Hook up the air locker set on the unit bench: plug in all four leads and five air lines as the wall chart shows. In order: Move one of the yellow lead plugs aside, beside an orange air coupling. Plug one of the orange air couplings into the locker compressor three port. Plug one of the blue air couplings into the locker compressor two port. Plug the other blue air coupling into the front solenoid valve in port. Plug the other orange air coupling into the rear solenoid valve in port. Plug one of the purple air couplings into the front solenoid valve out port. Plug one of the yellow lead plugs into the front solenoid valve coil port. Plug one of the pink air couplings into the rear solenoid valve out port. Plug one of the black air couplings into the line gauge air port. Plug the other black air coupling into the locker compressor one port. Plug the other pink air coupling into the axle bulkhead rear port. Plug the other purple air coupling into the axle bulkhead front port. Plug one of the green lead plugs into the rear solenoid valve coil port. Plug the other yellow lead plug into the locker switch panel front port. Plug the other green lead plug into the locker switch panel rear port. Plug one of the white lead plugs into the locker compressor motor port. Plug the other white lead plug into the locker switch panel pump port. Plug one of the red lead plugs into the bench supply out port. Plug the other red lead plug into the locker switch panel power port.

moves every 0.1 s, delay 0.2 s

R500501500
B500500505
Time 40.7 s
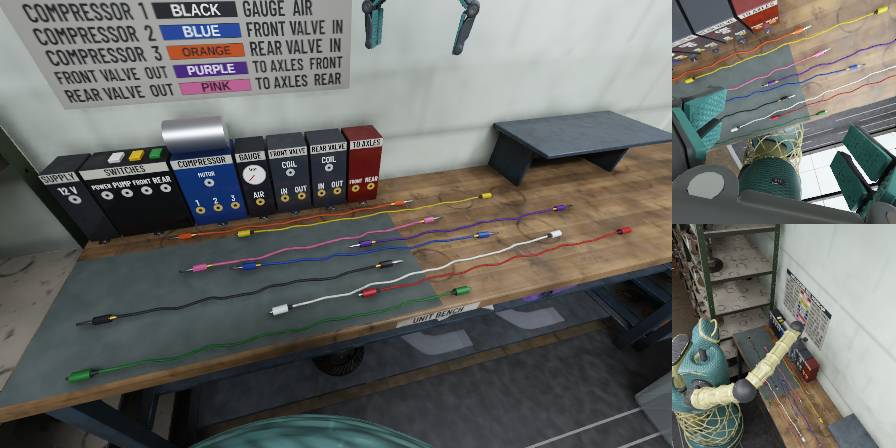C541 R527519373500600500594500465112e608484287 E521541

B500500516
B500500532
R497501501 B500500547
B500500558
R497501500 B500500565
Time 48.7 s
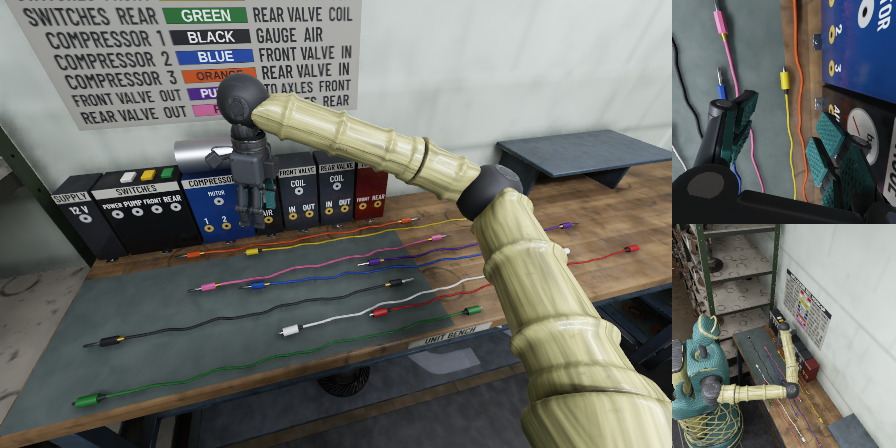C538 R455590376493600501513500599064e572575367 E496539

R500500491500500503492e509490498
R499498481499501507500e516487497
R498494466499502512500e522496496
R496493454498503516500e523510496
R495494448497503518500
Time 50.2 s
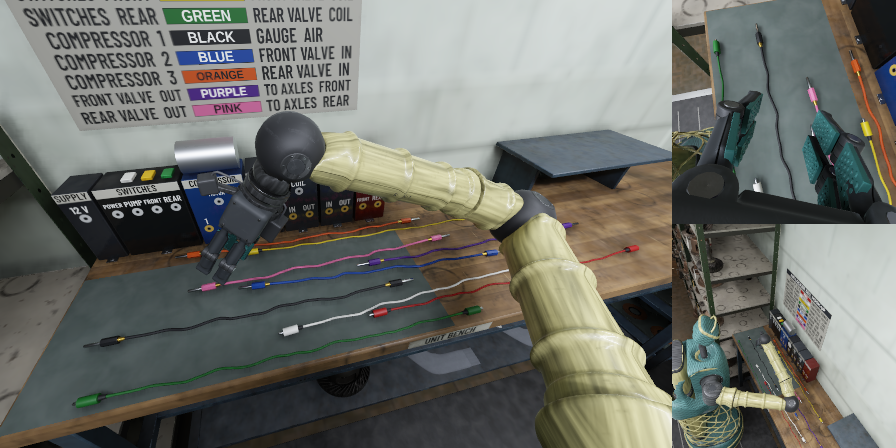C538 R453583333444583498520515597056e591586363 E496539

hold
R498501500501500500500
R496500501501501501500e499493501
R493499501501501502500e499490501
R491499501502502502500e497486501
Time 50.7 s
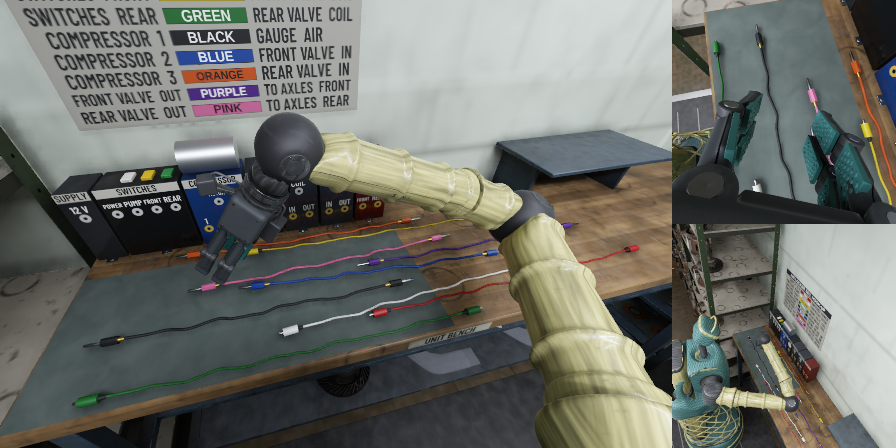C538 R452583333444583499519515597056e590586363 E496539

R489499501502502502500e497483502
R487499501502502503500e496483502
R485498502502503504500e496482501
R483496503503503505500e497479501
R483498502503503505500e496477500
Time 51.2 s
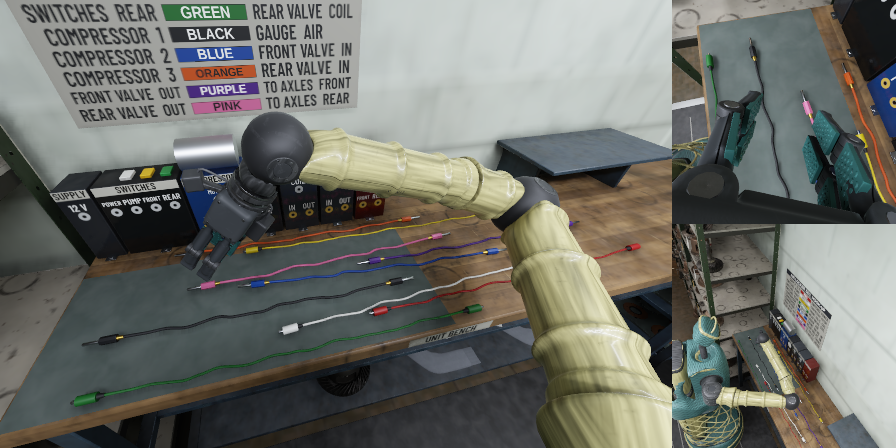C538 R446582334440580503522513597056e589580363 E496539

R482496503504503506500e498474500
R481497502504503506500e496472499
R480496502504502507500e496471498
R480496502504502507500e495469497
R480495502505502507500e496467497
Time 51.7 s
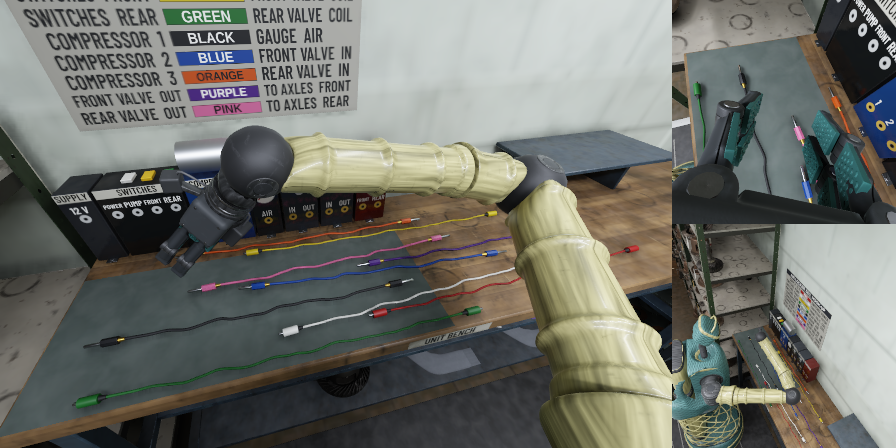C538 R437581335434574511526509596056e587568364 E496539

R480495501505501508500e496465495
R481496501505500508500e497465494
R482496500505499507500e496463493
R483497499504498507500e496461491
R484497499504497507500e497461489
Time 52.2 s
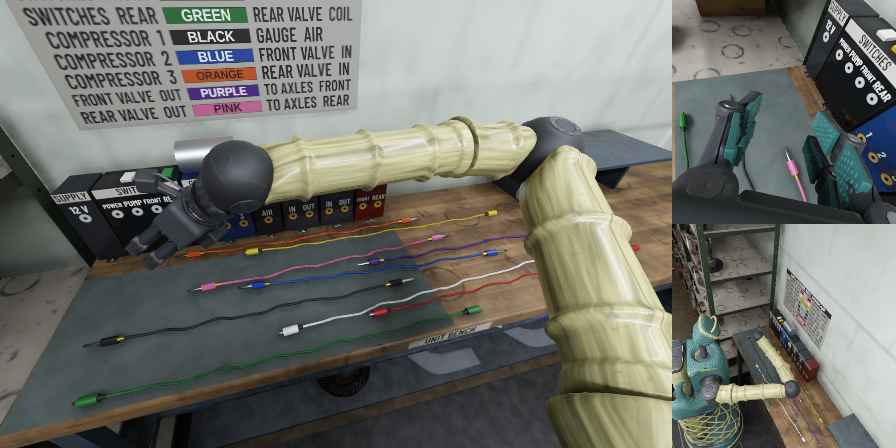C538 R426577336424563518527505596056e584551362 E496539

R487497499504496507500e497461487
R489498498504495506500e497460486
R491500497504495505500e496459484
R494502496504494504500e496459482
R497503496503493502500e497459480
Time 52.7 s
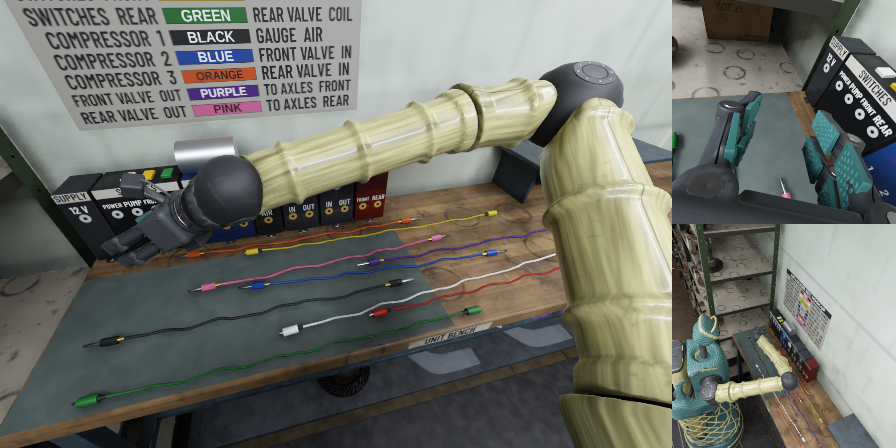C538 R417576335415551517520500598056e581531356 E496539

R500503497503493501500e497459478
R502505497502493500500e497459477
R506506497502492499500e496459475
R509507497502492498500e497459473
R512508497501492497500e496460471
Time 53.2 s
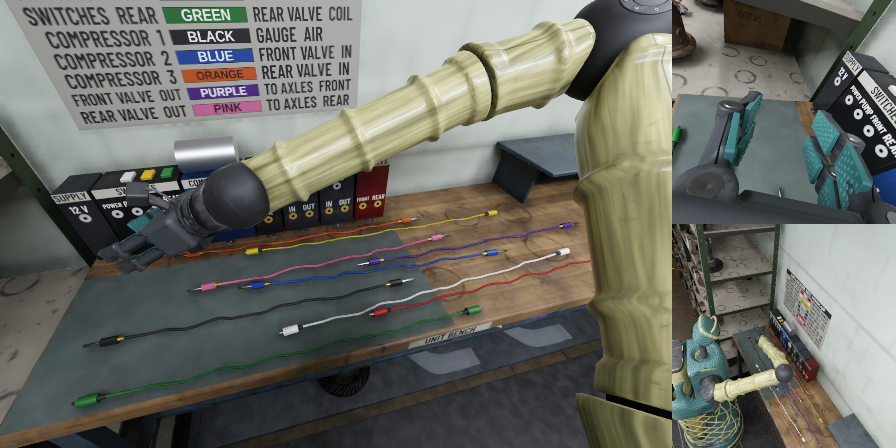C538 R417577333412547508507495600056e579511347 E496539

R514509498500492495500
R517509500500493494500
R520509501500494493500
R523509501500494492500e496465468
R524508502500494492500e497469469
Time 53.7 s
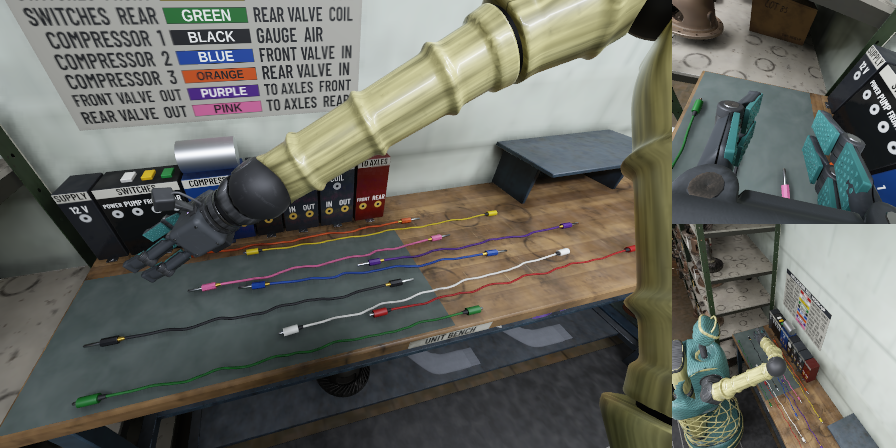C538 R425581332415553496492494600056e578494334 E496539

R526509503500495491500e496471469
R527507503499496491500e496472469
R527506503499497490500e496474469
R527506504499498490500e495477471
R527505504499498491500
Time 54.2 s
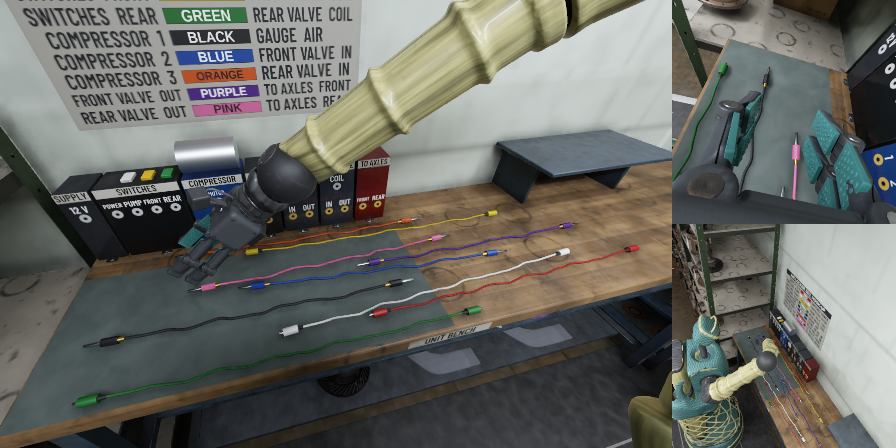C538 R439585334425565488482497598056e578480320 E496539

R526503504499499491500
R524503504499499492500
R522502503499499492500e498487479
R521502503499500493500e499488481
R519501503499500494500e498489482
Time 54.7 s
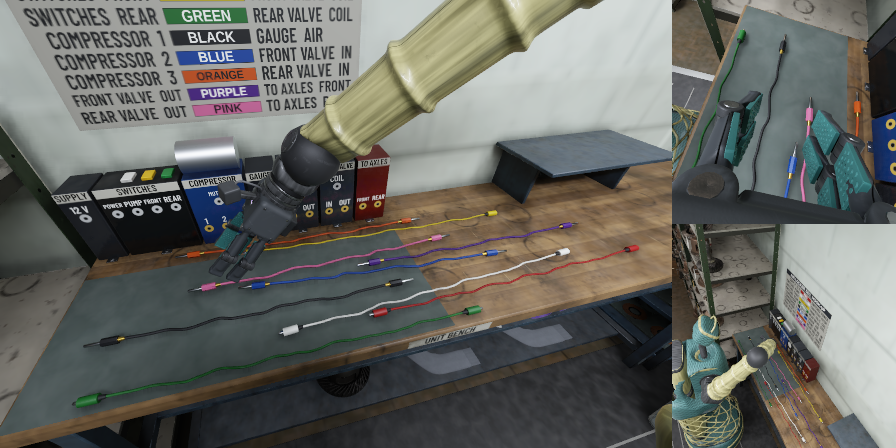C538 R454586337437576485479502598056e577470307 E496539

R515501502500500495500e498491485
R512501502500500495500e498492487
R510501502500500496500
R507501500
R503501500500500499500
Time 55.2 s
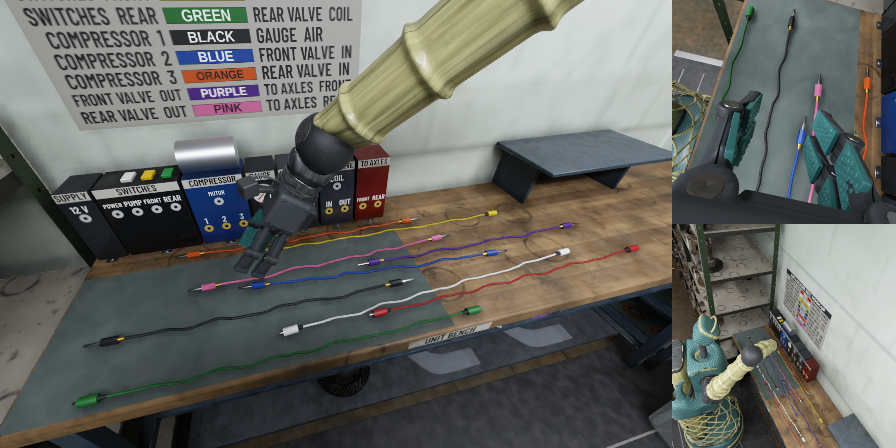C538 R463586338444581485480505598056e577466300 E496539

hold
hold
hold
hold
R499504506500500498500
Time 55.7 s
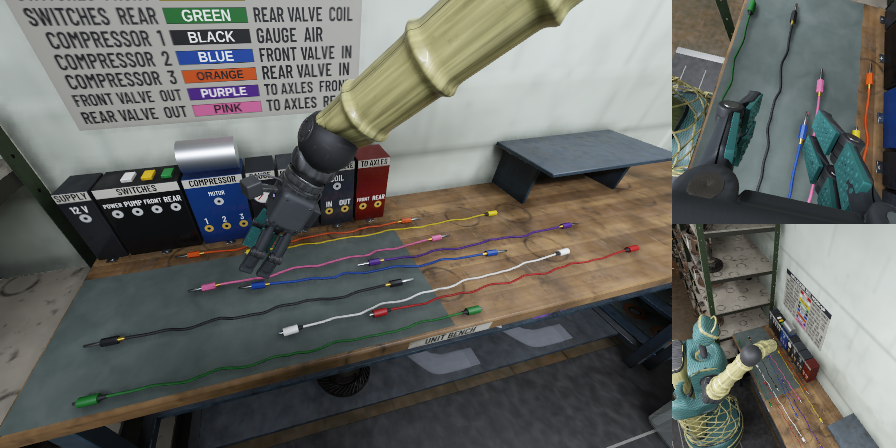C538 R465586338446583484480505598056e577465298 E496539

R496507514501500495500
R492513525503499491500
R490517535504498488500
R489520541504498486500
R489521544505498485500e432503503
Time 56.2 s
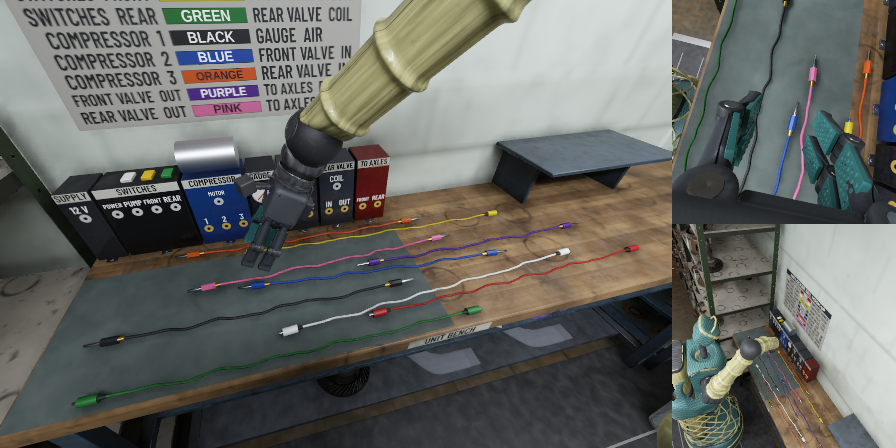C538 R462590346454588486479504598056e567464299 E496539

R488521543506498485500e431507502
R488521542506498485500e435511504
R489523539505499486500e439515505
R490525534505499488500e452518508
R494523521504499491500e474515511
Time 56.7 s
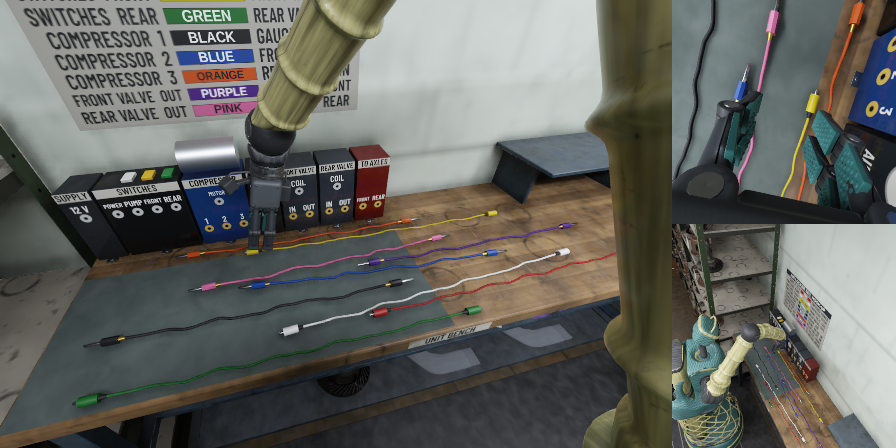C538 R456601370480598493476502597056e532468304 E496539

R498518509503500495500e488508507
R501510502502500498500e494502501
Re499499497
hold
hold
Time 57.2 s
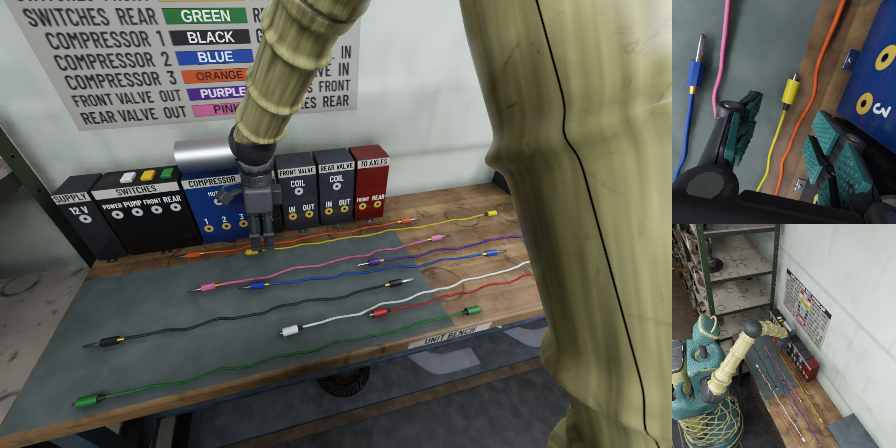C538 R454610377492600497475501597056e517476308 E496539

R498508499500505500466
R495514497500509500500e494502501
R496511498500506500500
R500505500
R501509500e506502505
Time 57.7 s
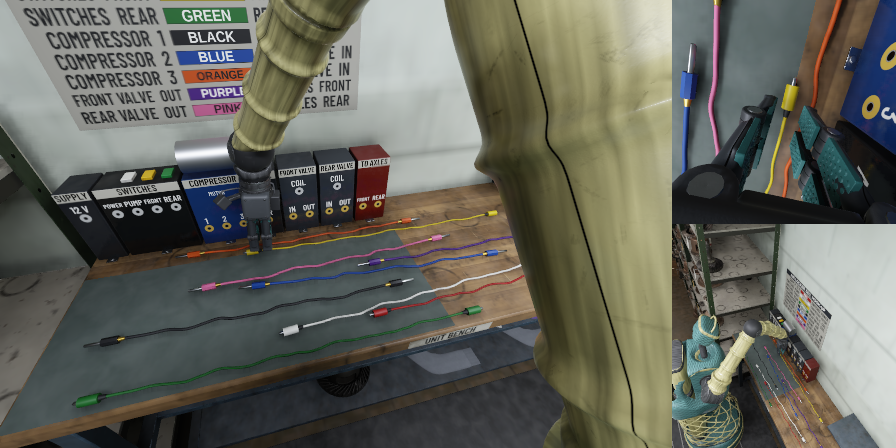C538 R453613377492600498481500598027e515477309 E496539

R500515499e505505509
R499516500
R499513500
R499507499
R500505499500500501490
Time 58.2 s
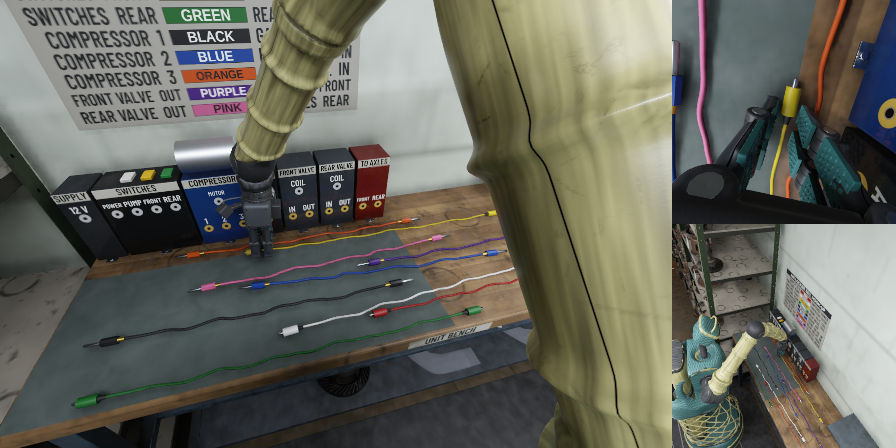C538 R453619377492600498483500599022e516479312 E496539

R500505500500500501490
R500505499500500500490
R499505500500500500493
R499505500500500501493
R499505500500500500493
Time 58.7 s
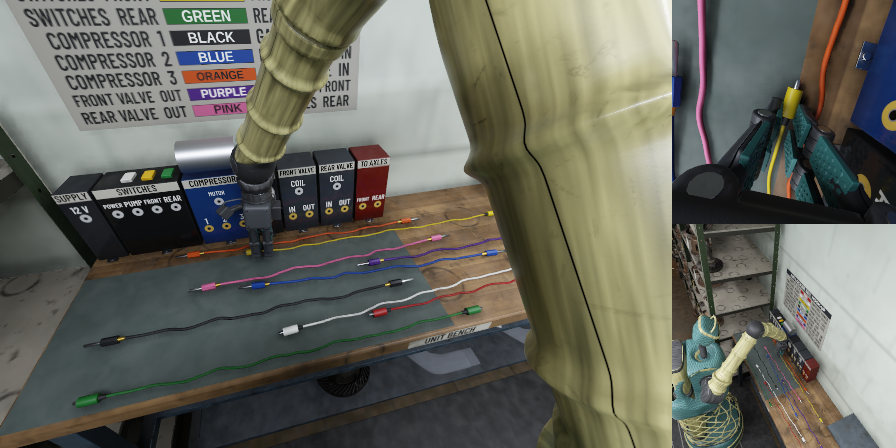C538 R453619377492600499483500599014e515480313 E496539

R498504500
R494499499
R487493496
R474488492e498497495
R461487487e499501501
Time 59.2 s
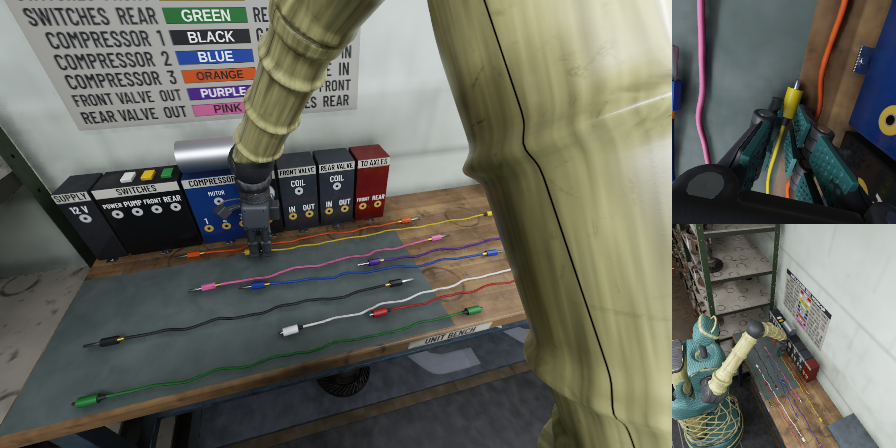C538 R452619376492600498483500599013e515480312 E496539

R455493486e498507508
R451499486e497512514
R449501484e496516518
R449501484e494519519
R450501484e489519515
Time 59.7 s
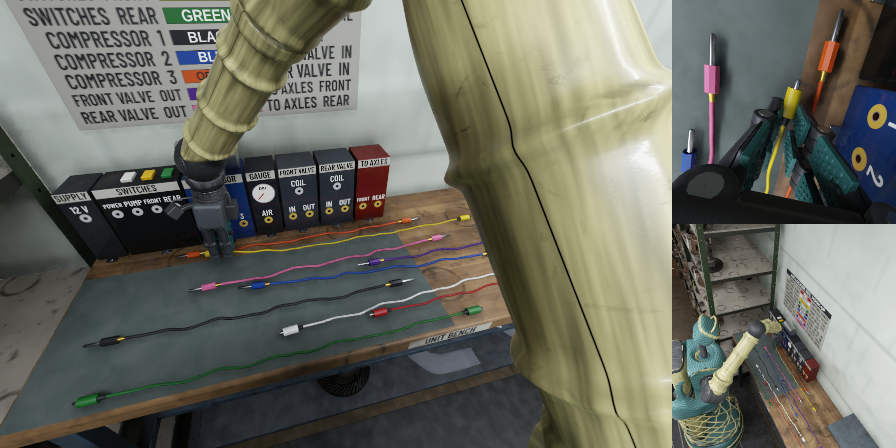C538 R431614370492600499483500599013e512483315 E496539

R451502484e486521514
R457507486e488523517
R465511489e492524519
R477513493e496521516
R486511496e496513509
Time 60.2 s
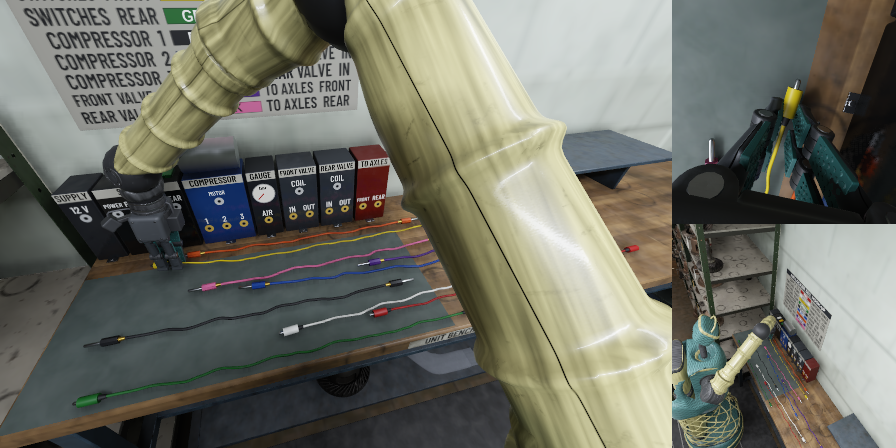C538 R403615360492600499483500599013e504495324 E496539

R493507497e498504502
Re500499499
hold
hold
hold
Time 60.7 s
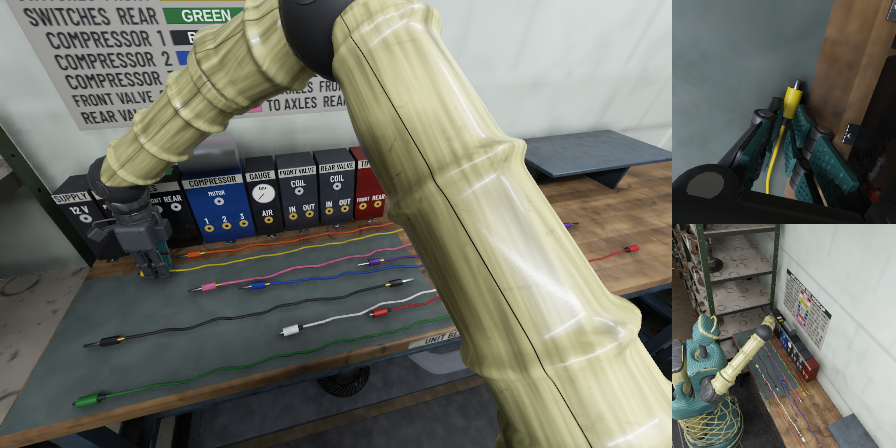C538 R397619359492600499483500599013e502502329 E496539

hold
R500501500500500500512
hold
R501501501
hold
R501500500
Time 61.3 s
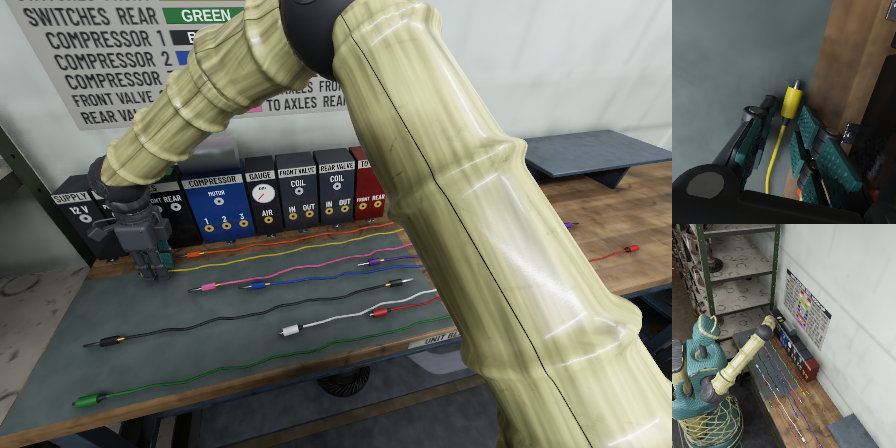C538 R397619359491600499483500599026e502502329 E496539

R500495500
R502488500
R511479503502500501500
R521473506503498501510
R532477510504497501500
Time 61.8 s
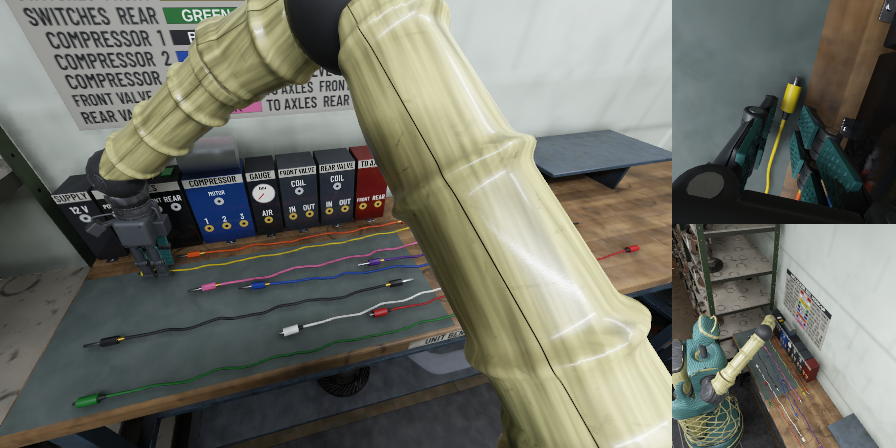C538 R398616359492600499483500599025e503501328 E496539

R538486516504497500526
R537495521504497500500e533488502
R531501523504497501509e527494505
R519508517503498500500e514500505
R507511510e503503504
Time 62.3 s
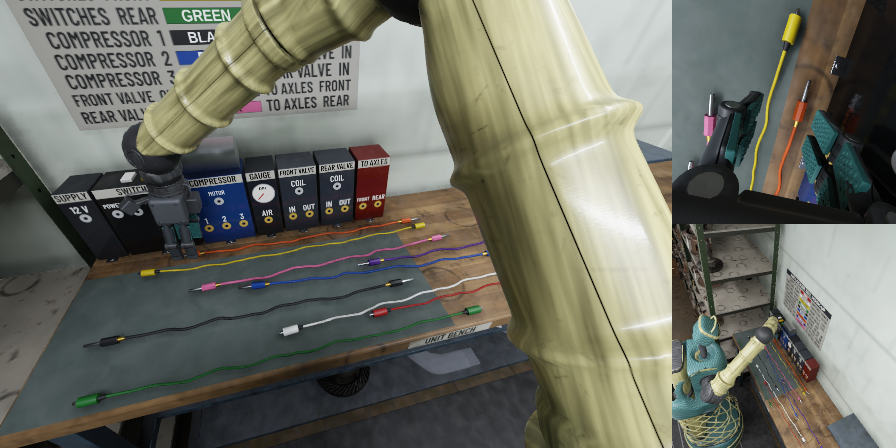C538 R416606367489599506478492597056e518490327 E496539

R500509504e499502502
Re500499500
R501501500
hold
R499503501501500499466
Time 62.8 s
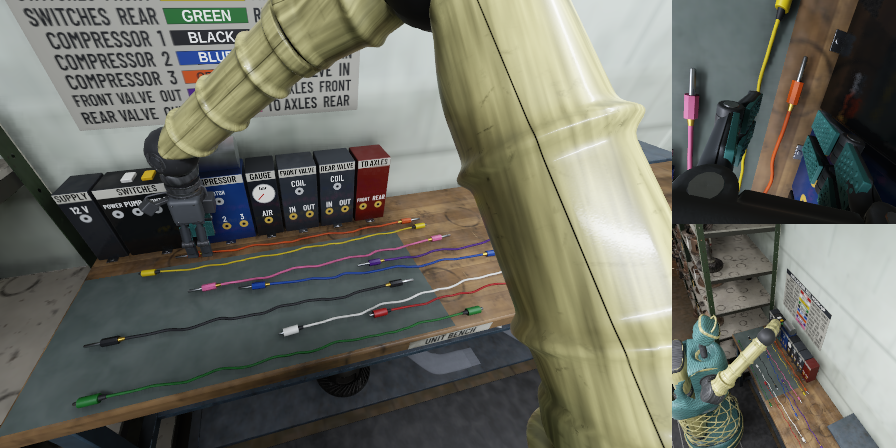C538 R419609372489599508477490597056e522492329 E496539

R496511504503499496500
R495518507505499493500
R496514506504500495500
R499506502502500498500
R502509500
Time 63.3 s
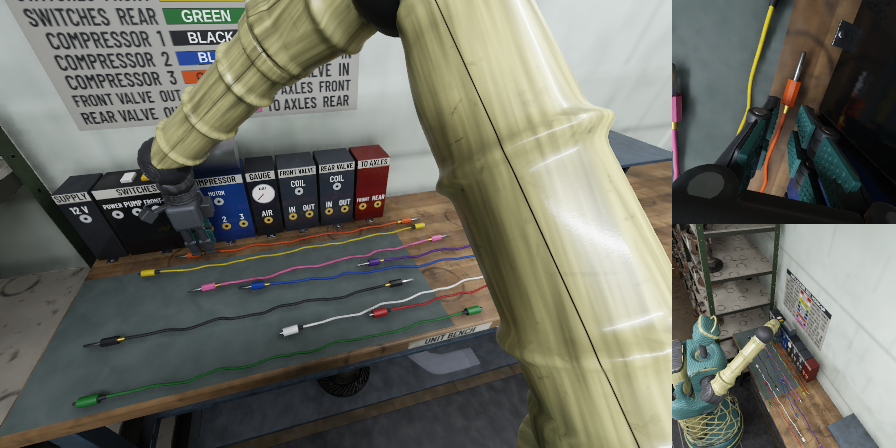C538 R418614374496599513475487596022e515493327 E496539

R501516499
R499514498
R500505496
R501501494
R501502495
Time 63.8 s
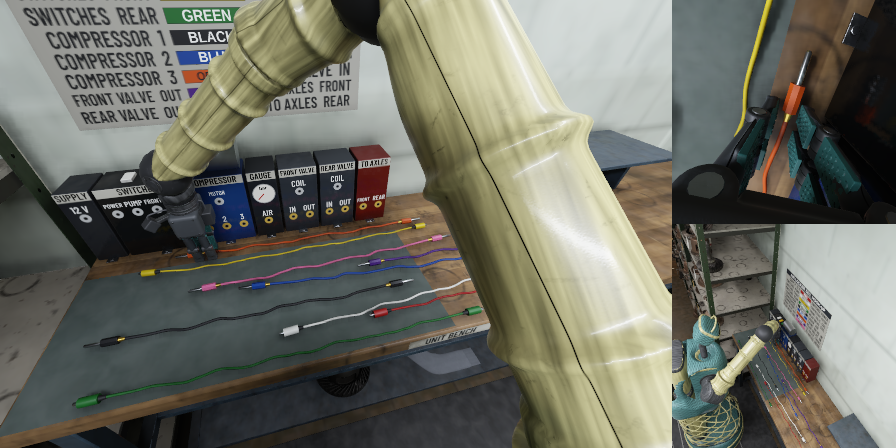C538 R418619373497599514475486596022e512494327 E496539

R501503498496500502500
R501504499492500503500
R501505502491500504500
R501506502491499504500
R501507501
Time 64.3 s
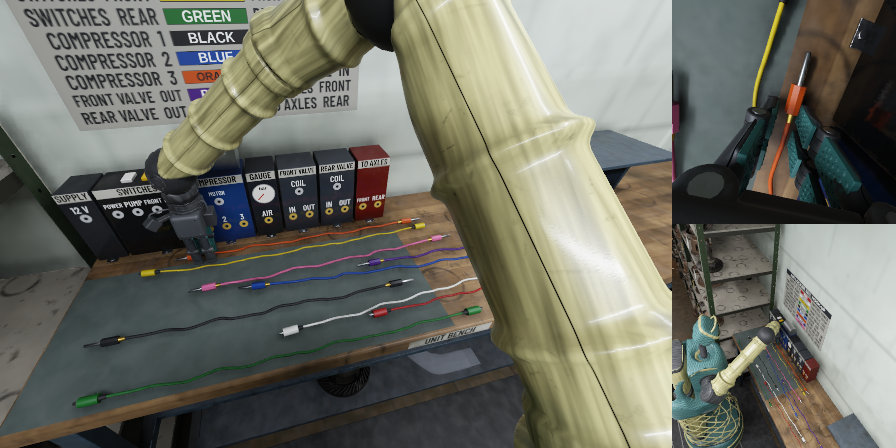C538 R419619372494600506475492597022e515496330 E496539

R501507501498500501478
hold
hold
hold
R501505501
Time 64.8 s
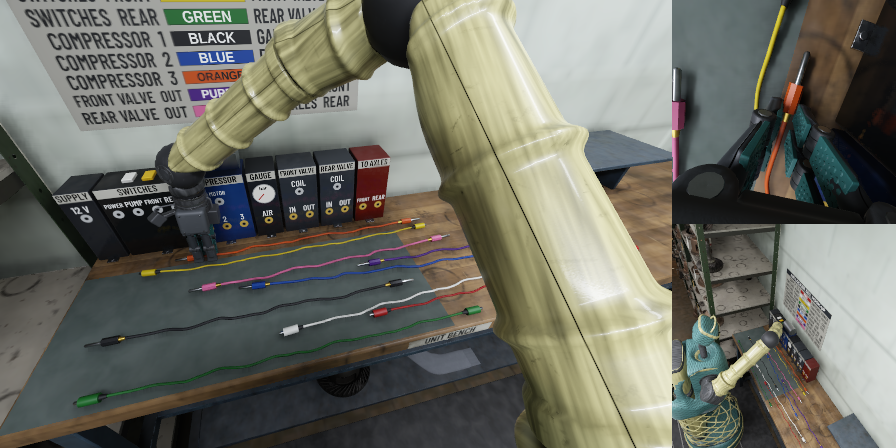C538 R419619372491600499475499597014e520500336 E496539

R501499500
R501489499500502500500
R502471496500505500500
R503459493500507500500
R507463492500511500500
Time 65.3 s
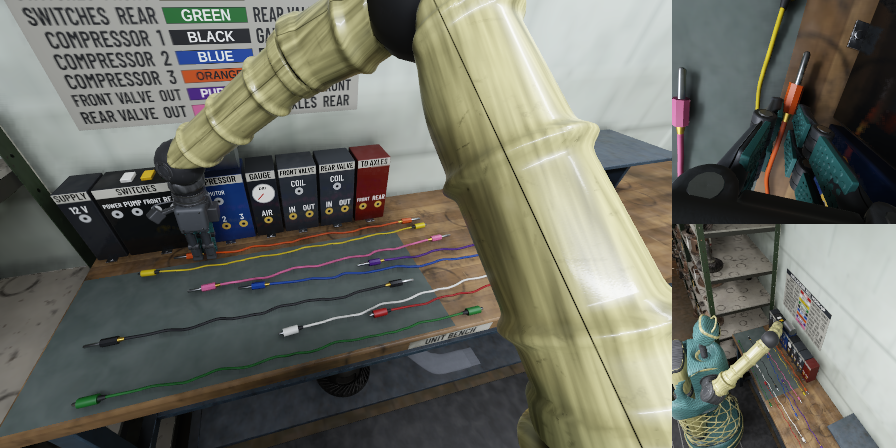C538 R419615371491600499477498597013e521499335 E496539

R510473494500516500500e510477481
R512482495499518500500e508480482
R512488495499518500500e504482481
R511491496500518500500e502483481
R511494496500518499500
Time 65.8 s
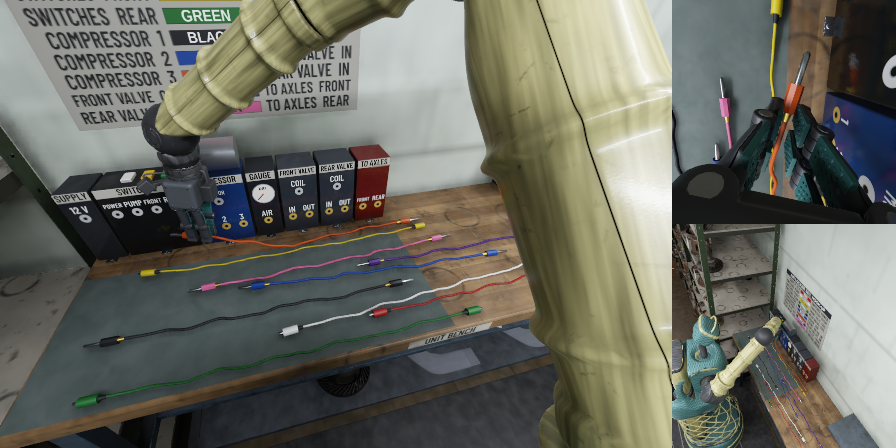C538 R424599368491600502504498600013e525486325 E496539

R512496496499518499500
R512497496499518500500
R513498497500518500500
R512499496500517500500
R511499497500517500500
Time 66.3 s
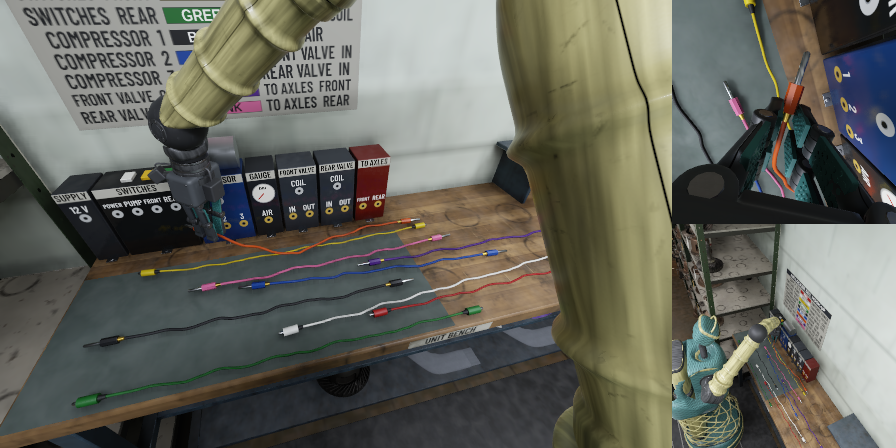C538 R430596366492600504534499594013e526478315 E496539

R511499497500518500500
R512500497500518500500
R512500496500518500500
R512501497499518500500
R511502498499518500500
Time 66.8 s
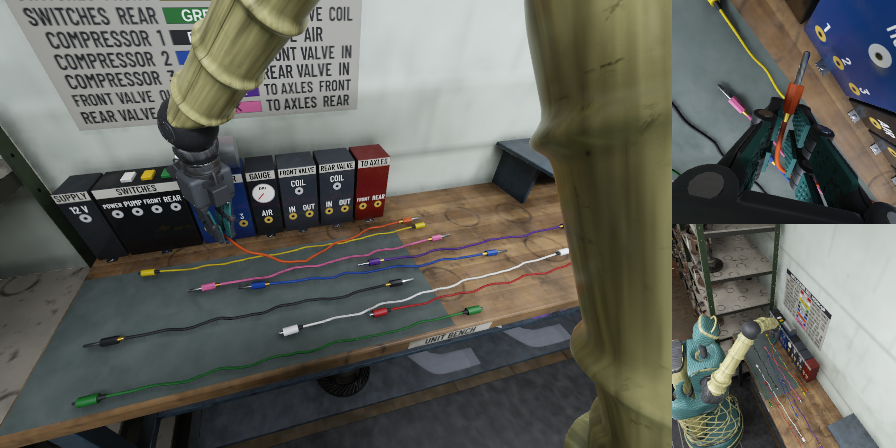C538 R437595365493600507566499575013e523472305 E496539

R511503498500518499500e495493486
R511505499500518499500e500495492
R510508501500518500500e502498498
R509513504500517501500e497500498
R506520507500515500500e492505504
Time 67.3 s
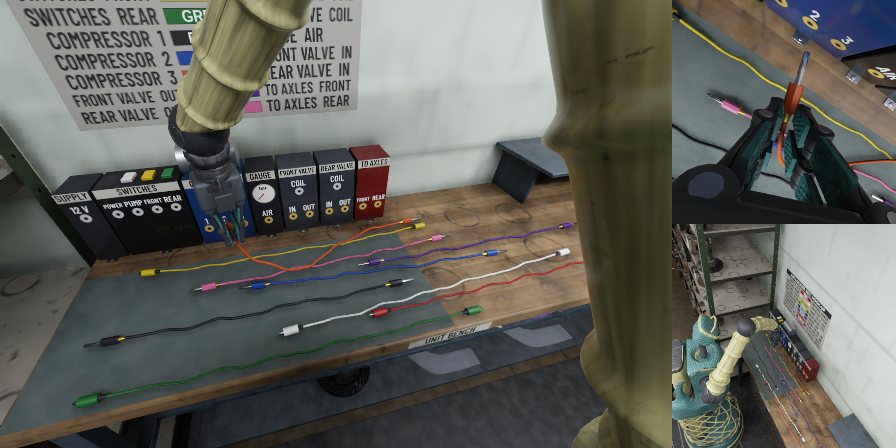C538 R444596364496600508588499547013e521468299 E496539

R501525509500512500500e494511515
R499524510500508500500e495511516
R499519509500505500500
R499510504
hold
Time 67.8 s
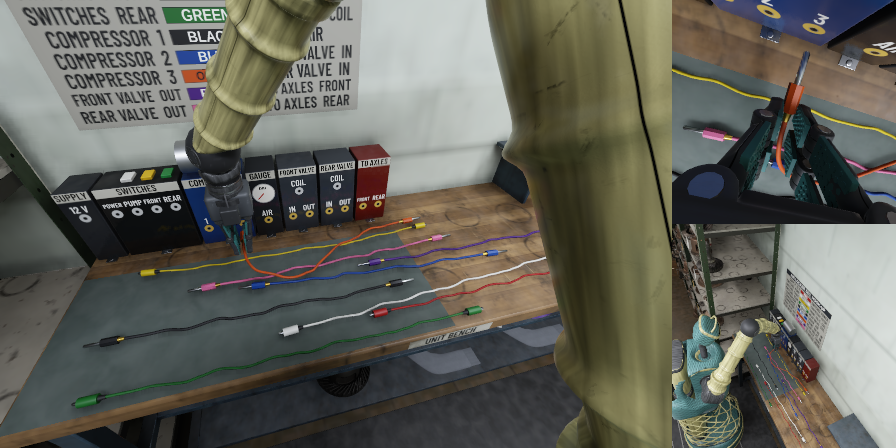C538 R445606367498600508596500527013e518473304 E496539

hold
hold
R499501504
R497502509501500500500
R496502512
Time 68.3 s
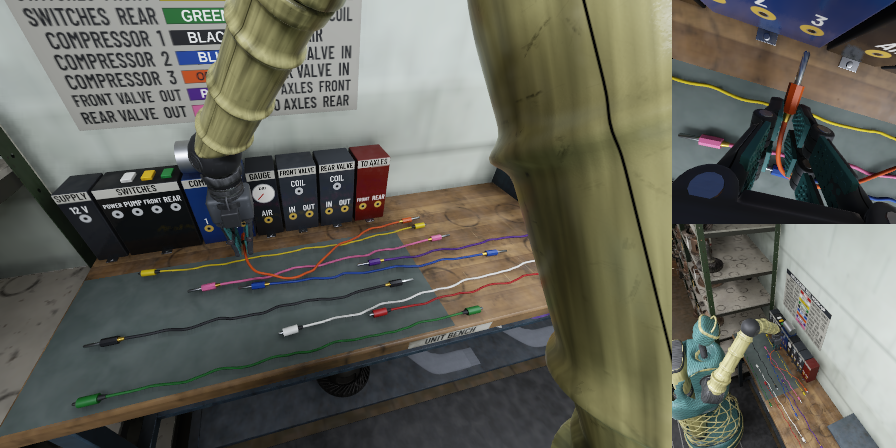C538 R445608369498600508597500525013e516474305 E496539

R496501512
R497500513501500501500
R497501514
R497501514
R496501517
